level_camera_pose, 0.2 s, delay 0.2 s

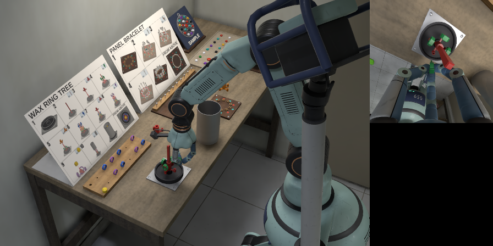R -3 1092 1079, -1 100 1, 48 0 87, 3, tips 0 -10 146, 9 4 147, -8 4 147. Base. Camera 1186, 1 65 76, 100 -1 0
R499773520499600501548500587003t500500500i500500500m500500500 B500500500

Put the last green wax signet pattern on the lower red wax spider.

R495777520498600500554501584001i498499499m502499499
